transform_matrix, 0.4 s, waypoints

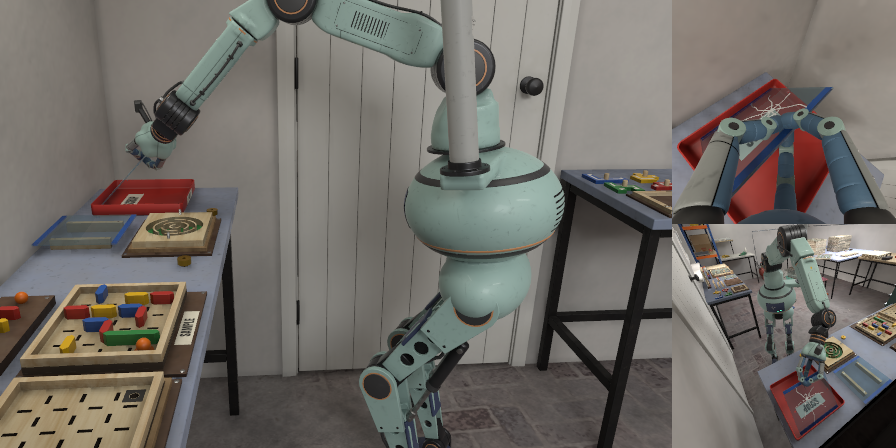R 718 169 118, 77 -32 -55, -52 -82 -25, 0, tips 0 -7 141, 7 -1 141, -4 6 142. Base. Camera -327 1221 457, 41 -85 -34, -90 -44 2
matrix: 0.370 -0.522 0.769 0.718 -0.477 -0.817 -0.325 0.169 0.797 -0.247 -0.551 0.118; gripper: 0.000; thumb: 0.000 -0.007 0.141; index: 0.007 -0.001 0.141; middle: -0.004 0.006 0.142
base: 0.000 0.000 0.000

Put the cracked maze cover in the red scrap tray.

matrix: 0.384 -0.522 0.762 0.719 -0.492 -0.814 -0.309 0.166 0.781 -0.256 -0.569 0.118; gripper: 0.004; thumb: 0.000 -0.011 0.142; index: 0.011 0.001 0.141; middle: -0.008 0.008 0.142
